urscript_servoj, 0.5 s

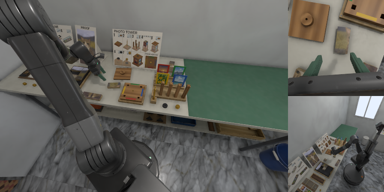R joints 23 41 84 -20 59 114, 485 -317 105, -17 -25 -95, -81 59 -1, 71. Torso joints 464. Camera -121 -58 646, 38 -45 -80, -77 -64 0
servoj([0.3973, 0.7231, 1.4644, -0.3515, 1.0383, 1.9947])
rq_move(91)
set_torso([0.464])

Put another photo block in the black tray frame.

servoj([0.4366, 0.7115, 1.5023, -0.3551, 1.0800, 2.1197])
